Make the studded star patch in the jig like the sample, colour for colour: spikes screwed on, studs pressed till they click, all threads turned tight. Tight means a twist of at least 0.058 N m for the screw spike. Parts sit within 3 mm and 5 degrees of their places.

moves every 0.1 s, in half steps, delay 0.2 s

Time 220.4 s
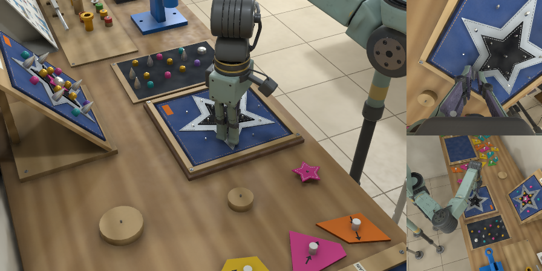C541 R510663440500600500546500589012e532605528

R499502498500620500500e499498498
R499502498500622500500e497502499
R500502500500620500500e496508501
R500502500500618500500e498504501
R500502500500620500500e500502500
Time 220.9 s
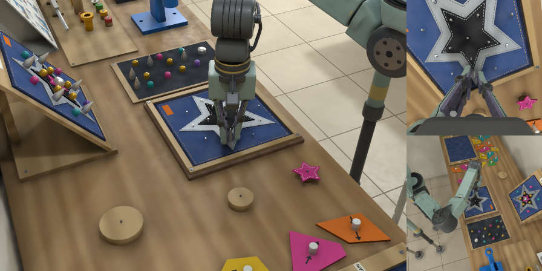C541 R510663440500600500600500496012e532604527

R500502500500618500500e502496499
R498502501500622500500e500500500
R498502501500620500500e500498500
R498502501500622500500e496508499
R498502501500622500500e500498500
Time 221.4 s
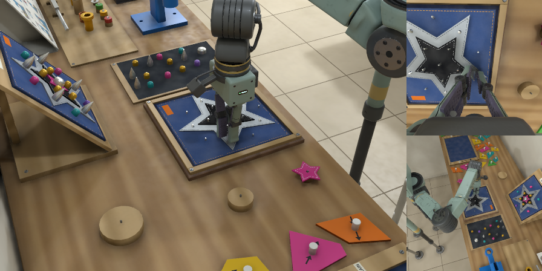C541 R510663440500600500532500405012e532604527

R498502501500620500500e498504501
R498502501500622500500e500500500
R500502500500620500500e498506501
R500502500500620500500
R500502500499612498500e512472498
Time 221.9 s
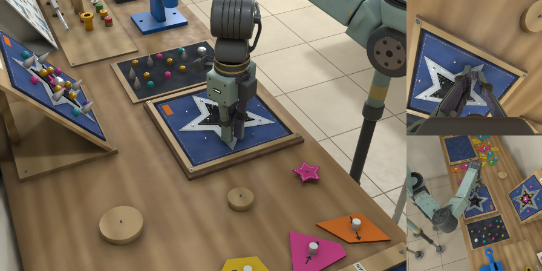C541 R509663440500600500428500430012e532604527

R500502500500570500500
R500502500500528500500
hold
hold
R500502500500498500510
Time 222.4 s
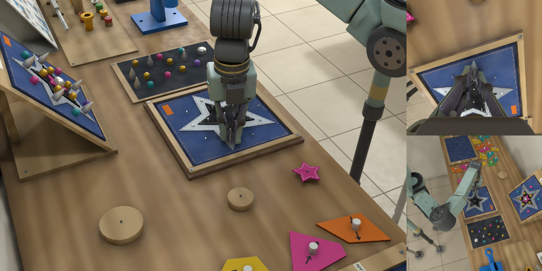C541 R509663440500600500401500488012e534600527

R500502500500498500507
hold
hold
R500498500500492500500
R500498500500450500500
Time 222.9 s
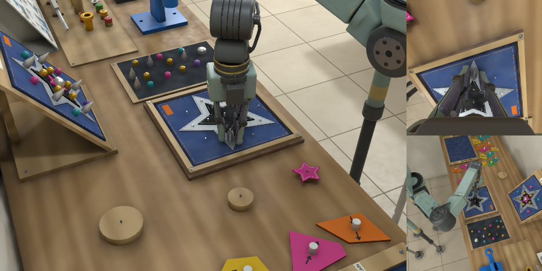C541 R509663440500600500401500488019e534600527

R499500498500406500500
R499500498500384500500e477554501
R500500500500380500500
R502500499500378500500
R502500499500380500500
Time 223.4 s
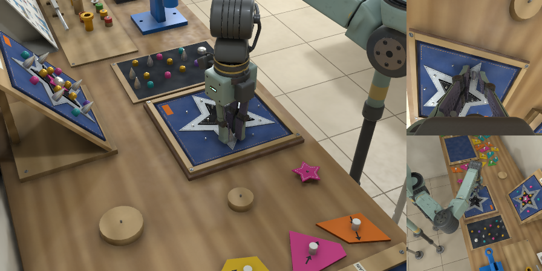C541 R509663440500600500423500436019e531607527

R500500500500382500500e491524497
R500502500500378500500e497506499
R500500500501380502500
R500500500501380502500e500500500
R500500500500380500500
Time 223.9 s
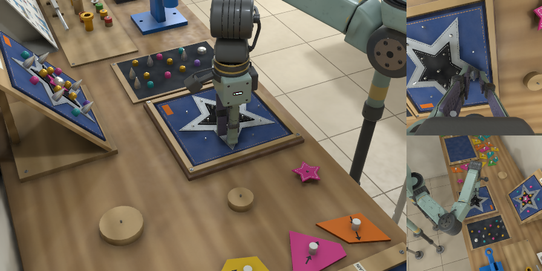C541 R510663440500600500535500406019e528616527

R503500501500378500500e503494501
R500500500500380500500e501500502
R500500500500378500500e503494501
R500500500500382500500e500502500
R501500502500382500500e497508499
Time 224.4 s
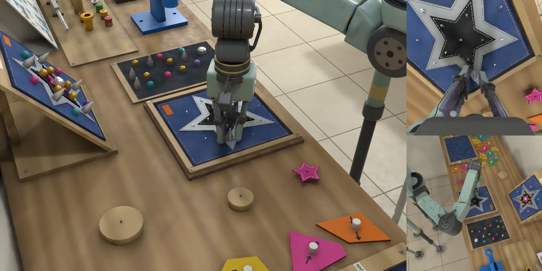C541 R510663440500600500598500479019e528616527

R501500502500378500500e500502500
R500500500500378500500e503494501
R500500500500378500500e502492499
R498500501500382500500e497506499
R498500501500382500500e503494501
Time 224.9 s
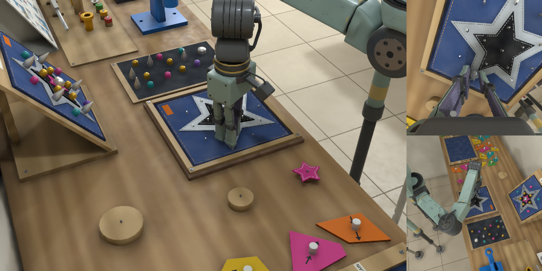C541 R510663440500600500553500585019e528616527

R500500500500378500500
R500500500500380500500e500498500
R499500498500380500500e500498500
R498500501501382502500
R500500500500388500489
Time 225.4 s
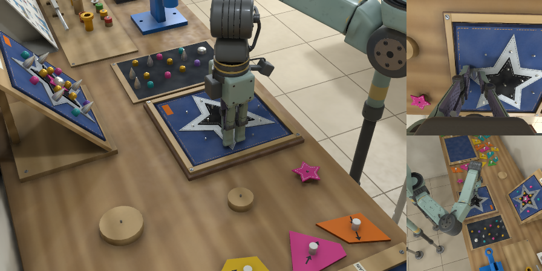C541 R510663440500600500457500590019e528617527

R500500500500426500500
hold
R500500500
hold
hold
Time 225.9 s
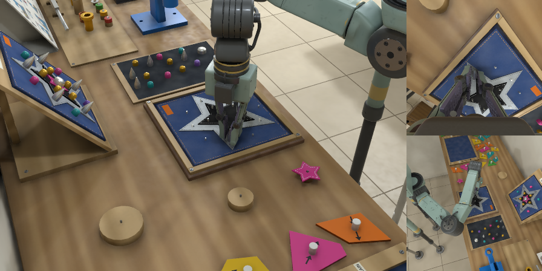C541 R509663440500600500407500536012e526622527

R500500500500508500492
R500500500500544500500
R500500500500586500500
R500500500500608500500e514458504
R500500500500612500500
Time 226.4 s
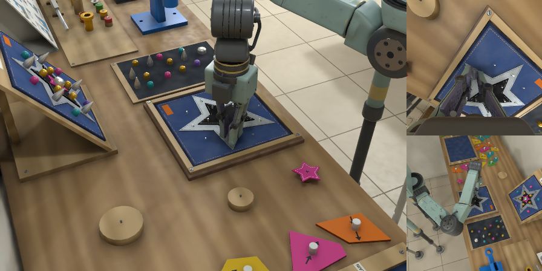C541 R509663440500600500412500548012e526620527

R500500500500610500500
R500500500500608500500
R500500500500610500500
R500500500500610500500
R500500500500610500500e506484500
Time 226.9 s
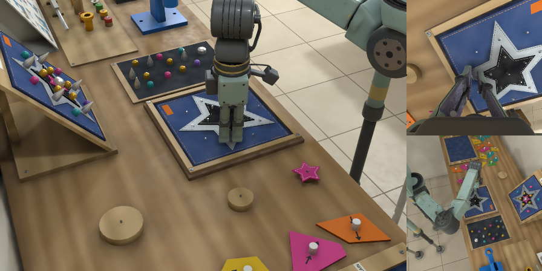C541 R509663440500600500494500600012e530610527

R500500500500608500500
R500502500500610500500e501500502
R502502499500612500500e501500502
R502502499500612500500e497510503
R500502500500604500500
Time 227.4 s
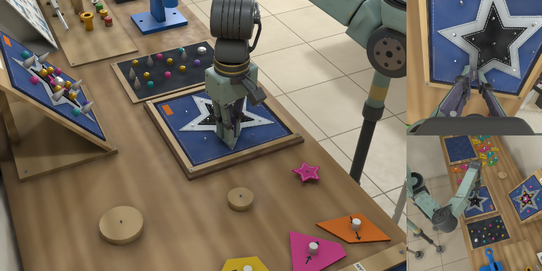C541 R510663440500600500587500549012e532604527

R500502500500568500500e503496501
R500502500500524500500
hold
hold
R500502500500500500510
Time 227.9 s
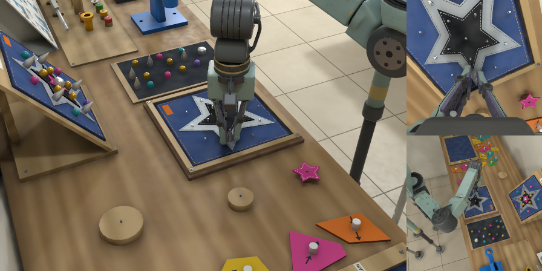C541 R510663440500600500600500492012e532604527

R500502500500500500507
hold
hold
hold
hold
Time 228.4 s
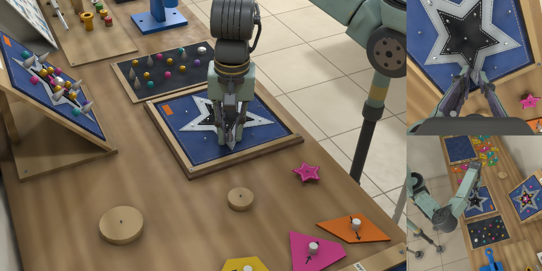C541 R510663440500600500600500491019e532604527

R500488500
R500476500
R500466500
R499464503500500500503
R492470509500494500500
R483478518500484500500
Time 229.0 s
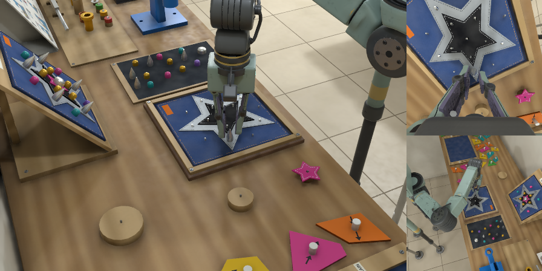C541 R510658440500600500600500491019e533602527

R466486533500472500500
R450488547500462500500
R435492562500452500500
R426494571500442500500
R418498580500434500500e511526524
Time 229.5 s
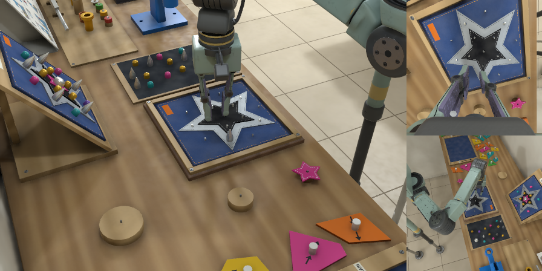C541 R503653446500600500599500510022e535605530

R415500583503432501500e515502516
R411502586503430501500e507508510
R415504583501432502500e504504505
R417508578501434502500e503496501
R422510574501438502500e495504497
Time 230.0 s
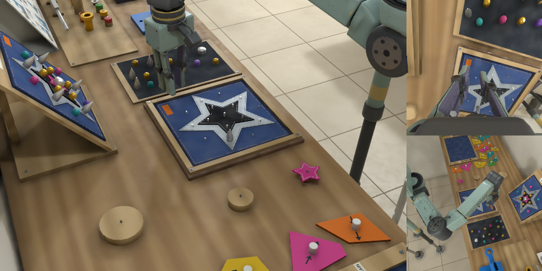C541 R479652470501600500572500569022e537611536

R432514565501446502500
R442518556501454502500
R457520536501468502500
R472522523503478501500
R486514510
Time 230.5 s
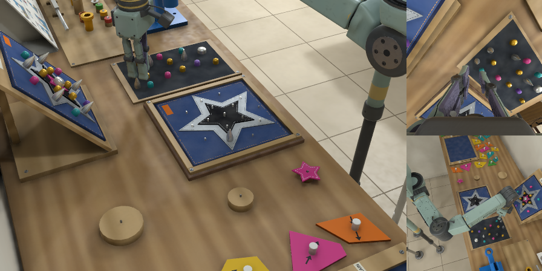C541 R460656488501600499531501595022e535614535

R495504504
R500500500501500502500
R501500497
hold
hold
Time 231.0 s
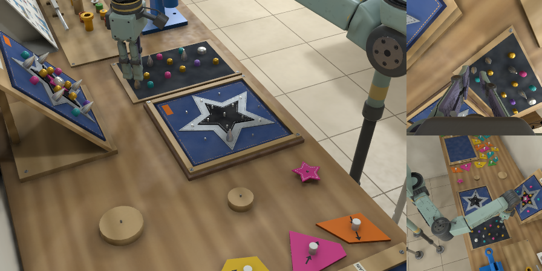C541 R458658490501600500524500597022e534615534

hold
R500514500
R500528500
R500532500
R500526500
R500520500
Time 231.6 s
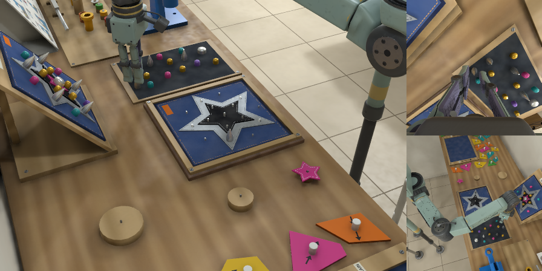C541 R458661490500600500524500597022e534617535

R500514500
R500508500
hold
hold
R500500500500500500486
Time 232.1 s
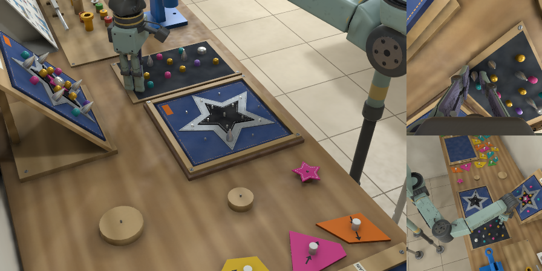C541 R458666490500600500524500597022e534619536

hold
hold
hold
hold
hold
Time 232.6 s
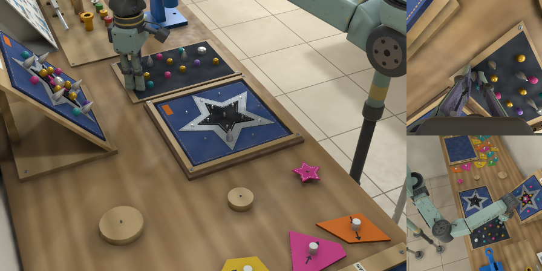C541 R458666490500600500524500597013e534619536

R500500500500500500495
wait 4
R500488500
R500474500
R500460500
R502456499500498500500
